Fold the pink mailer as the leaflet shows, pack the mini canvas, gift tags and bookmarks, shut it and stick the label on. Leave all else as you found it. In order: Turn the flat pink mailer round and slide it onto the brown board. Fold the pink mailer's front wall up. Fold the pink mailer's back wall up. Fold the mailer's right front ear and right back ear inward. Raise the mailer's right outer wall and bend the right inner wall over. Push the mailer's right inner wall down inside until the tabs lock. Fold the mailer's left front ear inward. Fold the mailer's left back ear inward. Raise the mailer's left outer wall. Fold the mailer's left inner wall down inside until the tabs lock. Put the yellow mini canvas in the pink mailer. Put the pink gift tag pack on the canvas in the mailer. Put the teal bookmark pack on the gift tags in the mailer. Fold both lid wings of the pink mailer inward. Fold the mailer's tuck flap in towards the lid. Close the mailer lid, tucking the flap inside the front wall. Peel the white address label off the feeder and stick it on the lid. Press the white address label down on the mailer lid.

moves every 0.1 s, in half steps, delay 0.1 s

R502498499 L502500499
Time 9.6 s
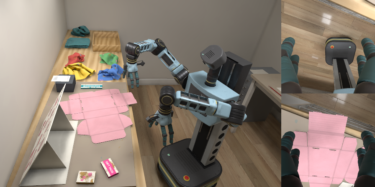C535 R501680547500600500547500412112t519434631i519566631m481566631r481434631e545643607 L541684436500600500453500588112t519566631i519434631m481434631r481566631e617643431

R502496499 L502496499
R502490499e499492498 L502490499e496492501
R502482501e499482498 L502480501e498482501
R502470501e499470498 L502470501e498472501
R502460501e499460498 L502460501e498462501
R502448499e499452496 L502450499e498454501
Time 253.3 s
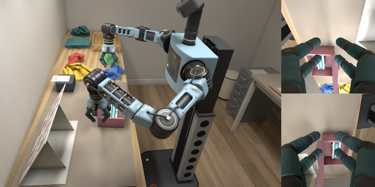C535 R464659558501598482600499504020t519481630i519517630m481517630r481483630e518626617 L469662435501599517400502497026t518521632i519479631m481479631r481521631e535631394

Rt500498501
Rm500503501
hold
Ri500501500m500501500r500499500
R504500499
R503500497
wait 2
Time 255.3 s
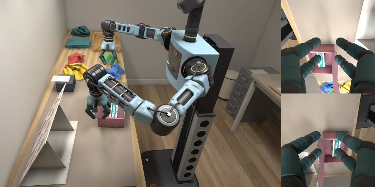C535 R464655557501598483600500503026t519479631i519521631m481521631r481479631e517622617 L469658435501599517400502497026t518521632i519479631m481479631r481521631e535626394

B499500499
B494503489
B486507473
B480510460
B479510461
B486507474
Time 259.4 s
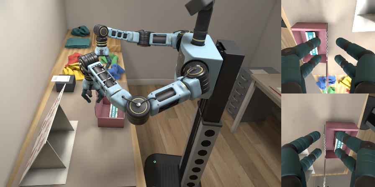C535 R456658538505598483599497509026t519479631i519521631m481521631r481479631e518623583 L458659466503598518400503498026t518521632i519479631m481479631r481521631e512628407

hold
hold
hold
hold
hold
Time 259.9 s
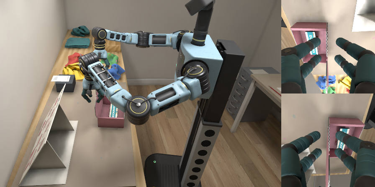C535 R456659535504598483600498509026t519479631i519521631m481521631r481479631e518624581 L458659466503598518400503498026t518521632i519479631m481479631r481521631e512628407

hold
R504498501
hold
L502500501
R502498501
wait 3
R506524492500498500500t500503499i500497499m500496499r500504499 L508522506t500496499i500504499m500504499r500496499
R510548485t500507498i500491497m500490497r500510497 L511546509498502501500t500493497i500509497m500509497r500491497
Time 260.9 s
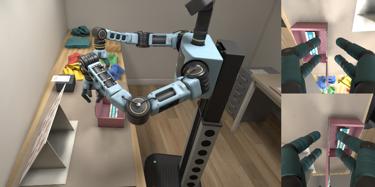C535 R456659535504598483600498509026t519479631i519521631m481521631r481479631e518624582 L458660466503598518400503498026t518521632i519479631m481479631r481521631e512628408

R510560483t500505500i500496500m500495500r500505500 L512558511t500497499i500504499m500504499r500496499
R509556487500498500500t500499500i500501500m500501500r500499500 L509554510t500493498i500510497m500510497r500490497
R506538492t500504499i500494499m500494499r500506499 L507538508t500500501i500501500m500501500r500499500
Rt500501501i500500501m500500501r500500501 Lt500494498i500509497m500509497r500491497
Rt500505499i500494498m500493498r500507498 Lt500501501i500500501m500499501r500501501
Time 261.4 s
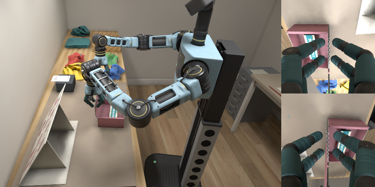C535 R457669532505598483599497511017t519483630i519517630m481516630r481484630e519628581 L459669468503598517400503499010t518514630i519488629m481488629r481512629e513632408

Rt500502501i500499501m500499501r500501501 Lt500496499i500506499m500506499r500494499
Rt500504500i500498501m500497501r500502501 Lt500499502i500499503m500499503r500501503
R502500501t500503501i500499502r500501502 L502500499i500500502r500500502
Rt500504501i500497501m500497501r500503501 Lt500498501i500495502m500500502r500505502
Rt500504500i500496500m500496500r500504500 Lt500496501m500503501
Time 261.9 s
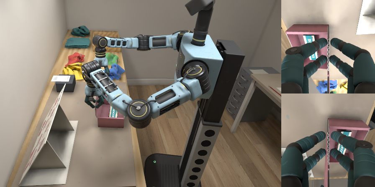C535 R457670532504598483599497511007t519489631i519512631m481511631r481489631e519629581 L459670468503598517400503499005t518512631i519490631m481490631r481510631e513632408

Rt500505500i500495500m500495500r500505500 Lt500495500m500504500
Rt500505500i500495500m500497500r500505500 Lt500495500m500505500
Rt500501500i500499500m500499500r500501500 Lt500497499i500504499m500504499r500495499
Rt500505497i500491496m500491496r500509496 Lt500493496i500513495m500512494r500487495
Rt500510494i500483491m500482491r500517491 Lt500489493i500521490m500520488r500479490
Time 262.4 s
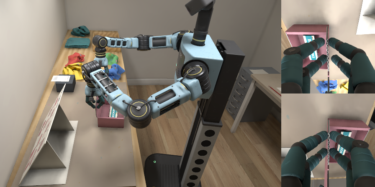C535 R457670532504598483599498511000t519493632i519509632m481509632r481492632e519629581 L459670468503598517400503499004t518507631i519487631m481492632r481514631e513632408

Rt500514492i500478487m500477487r500522487 Lt500488493i500520490m500521487r500481490
Li500518491
Rm500479488 Li500517491m500519489
L504500499
R502500499
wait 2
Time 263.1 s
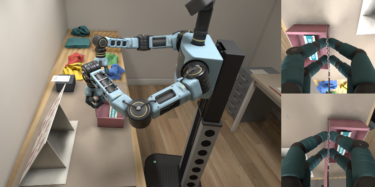C535 R457670532504598483599497511000t519494630i519508630m481507631r481493631e519629581 L459670468503598517400503499000t518506630i519492629m481495630r481508629e513632408

hold
R511498501500522500500 L509498502501478502500
R517500501501542502500e513508521 L516498504499458502500
R523500501501558502500e517510528 L523498506499442502500
R525500501501564502500 L525498507499438502500
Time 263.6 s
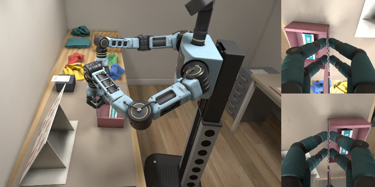C535 R458670532501599483600498497000t519494630i519508630m481507631r481493631e520630582 L460670468499599517401502485000t518506630i519492629m481495630r481508629e514633407

R525500499501566502500 L523498508501436502500
R524500497501568502500 L521498508501434502500
R522500496500568500500 L519498509500434500500
R521500492500568500500 L518498511498434501500
R518500491500566500500 L517498514500434500500
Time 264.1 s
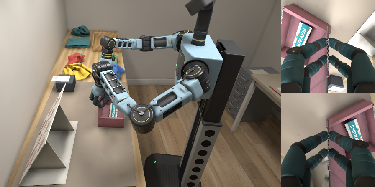C535 R462670532492598485587500451000t519494630i519507630m481507631r481494631e524632588 L464670470491599514418500443000t518506630i519492629m481494630r481508629e516635405

R518500489500566500500 L517498514500434500500
R517500487500566500500 L515500514500434500500
R515500487499568498500 L513500515500434500500
R513500486501568498500 L511498518500434500500
R510500485501568498500 L509498518500432500500
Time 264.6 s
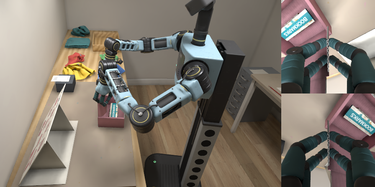C535 R465670529486599490555500417000t519494630i519507630m481507631r481494630e525635588 L467670473485599508453500412000t518506630i519492629m481494630r481508629e516638407

R510500483500568500500 L508498519500432500500e487498527
R510500483500566500500 L506498519500434500500e483486522
R508500483500566500500 L508500519500436500500e485492525
R510500485501564502500 L511502518500442506500e493508525
R523508487499548517500 L526508511502458520500
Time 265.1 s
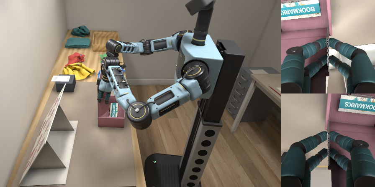C535 R466670525483599499506500400000t519494630i519507630m481507631r481494630e524638582 L468670476482598499502499400000t518506630i519492629m481494630r481508629e513638413

R540516495498528536500 L542516509501476539500
R554524499498512551500 L554524505500490550500
R559530502498504557500 L559530503500498556500i500516492m500521488r500484492
R557536502498500557500 L557536502500500558500
R555540503498500559500 L552540501500502558500
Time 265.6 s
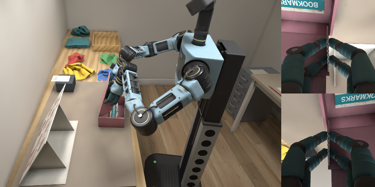C535 R475674525452588501494498400000t519494630i519507630m481507631r481494630e533644591 L477675478451587496512502401000t518506630i519493629m481494630r481508629e520643407

R551546502498500559500 L548544501498500559500
R546550501497500559500 L544548502498500559500
R542554502497498559500 L540554501498500559500
R538556501498498559500 L535556500500502558500
R534558501498498559500 L534558501498502559500
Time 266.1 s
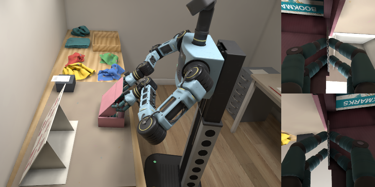C535 R483684525420560500496494400000t519494630i519507630m481508631r481494630e548651599 L485684478420559495510506401000t518506630i519492629m481494630r481507629e527651404

R530558502500498556500 L529556500499502554500
R523542500500498542500i500481490m500477487r500519490 L521542500499502540500
L513524500
R510510499
hold
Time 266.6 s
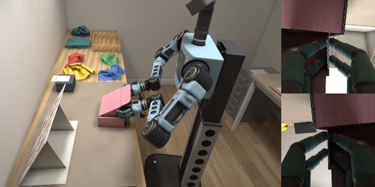C535 R487690525407537499498493400000t519494630i519507630m481507631r481494630e555656599 L488690478407537495508507401000t518506630i519492629m481494630r481508629e531656406

hold
R504500499
Rt500506497i500490495m500488494r500510495 Lt500494497i500508496m500511494r500492496
Rt500499500i500499500m500501500r500501500 Lt500499500i500500499m500499500r500499500
Rt500498500i500502500m500502500r500498500 Lt500502500i500498500m500498500r500502500
Rt500496500i500504500m500504500r500496500 Lt500504500i500496500m500496500r500504500
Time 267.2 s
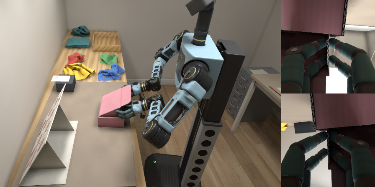C535 R487691525407536499498493400000t519492631i519508631m481509631r481493631e555656599 L488691478407537496508507401000t518507630i519491629m481493630r481509630e531656406

Rt500490500i500511500m500510500r500489500 Lt500512500i500489501m500488500r500511501
Rt500485500i500513501m500514500r500483500 Lt500516500i500488501m500485500r500516501
Rt500485499m500511500r500487500 Lt500515500i500490501m500488500r500511501
Rt500492500r500493500 Lt500508500r500505501
Rt500499500i500503500 Lt500501500m500498500
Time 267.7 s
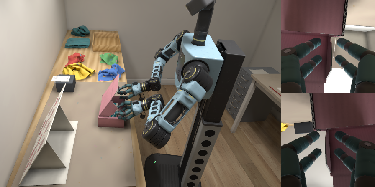C535 R487691525407537499498493400029t518476631i519520631m481521631r481478631e555656599 L488691478407537496508507401029t518525631i519480630m481479631r481522631e531656406

Rt500503501 Lt500497500
hold
hold
R515494500 L515492500
R537482499e507496508 L537482499t500500501e501502502
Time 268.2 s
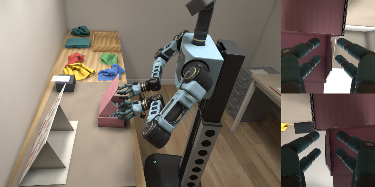C535 R487691525407537499498493400029t518478631i519522631m481523631r481477631e555656599 L489691478407537496508507401028t518523630i519478631m481478630r481522631e531656406

R550476506e513492515 L550478494
R547480518 L549480482
R525488543500500492500 L527488459500498492500
R497492568501500475500 L500492429500498477500
R472490583501500462500 L477490415501500462500
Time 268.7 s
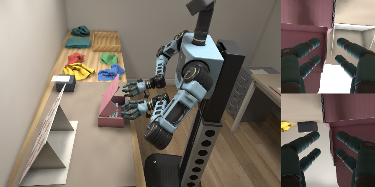C535 R494688531409541499498493400029t518478631i519522631m481523631r481477631e559651605 L496687472409542495508507401028t518523631i519478631m481478630r481522631e534653401

R458484579501500452500 L461484418501500452500
R453476566501502448500 L454476430502500449500
R450470556501502448500 L452472441501500448500
R450468550501500446500 L449468448501500448500
R447466547501500446500 L450466450501500446500
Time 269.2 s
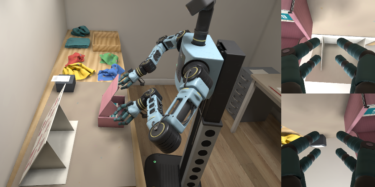C535 R484684545429570500496496400029t518478631i519522631m481523631r481477631e556637614 L487684458429571496510504401028t518523631i519478631m481478630r481522631e536636385

R457466538486500446500 L434472461506488448500t500506500i500493501m500493501r500507500e477446492
R477466519464504448500 L411486482515466452500e450478527
R494466508444510450500 L388496502522446454500t500511500i500488501m500489501r500511500e426500559
R502466501433514451500 L377504513524434455500i500491500m500491500r500509500
R504468501430516452500t500498500i500502500m500502500r500498500 L379506521523430458500t500509500i500490500m500491500r500509500
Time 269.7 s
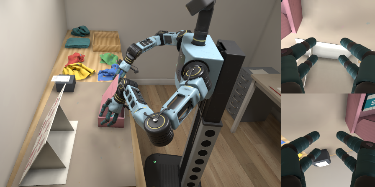C535 R479678550459589482487475404029t518478631i519522631m481523631r481477631e554628616 L468682453459591491536507407048t518532632i519468632m481469632r481531631e526631390

R506468498428516452500 L386510529524428460500t500509500i500490500m500490500r500510500
R505470496426514453500i500502500 L400514544527428463500t500509500i500490500m500490500r500510500
R507470496425514451500 L415518558535430469500t500510500i500489500m500489500r500511500
R506472498427516450500 L433522576539430476500t500509500i500490500m500490500r500510500
R508472498427516450500e501514496 L448526592542430481500t500511500i500489500m500488500r500511500
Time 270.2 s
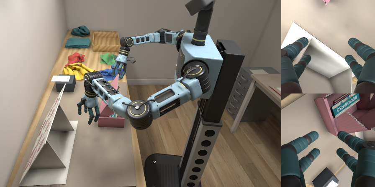C535 R481672549485579441463440429033t518476631i519524631m481524631r481475631e557628617 L447685463488599500578509439075t518546632i519455632m481455632r481545632e512634412

R508472498428516452500t500496500i500504500m500504500r500496500 L460530605545428483500t500510499i500489499m500489499r500511499
R507472496428514452500 L467532614546428485500t500511499i500488499m500488499r500512499
R507472496428514452500 L470532617546428485500t500510500i500489500m500489500r500511500
R509474495428514452500 L470534619546428487500t500511500i500489500m500488500r500512500
R509476495428516452500 L477528599538440489500i500492500m500492500r500508500
